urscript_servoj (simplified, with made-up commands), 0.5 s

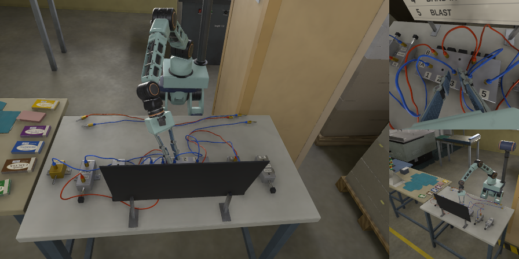R joints 25 42 12 80 32 39 -69, 719 -81 1010, 48 33 -81, 51 -86 -5, 24. Torso joints 372. Base. Camera 1406 -137 1809, -72 14 -68, 11 99 9
servoj([0.4386, 0.7359, 0.2093, 1.4013, 0.5572, 0.6876, -1.2101])
rq_move(211)
set_torso([0.372])
set_base([0.000, 0.000, 0.0000])

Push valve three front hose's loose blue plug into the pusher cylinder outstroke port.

servoj([0.4376, 0.5931, 0.1624, 1.4294, 0.5292, 0.8299, -1.0557])
rq_move(181)
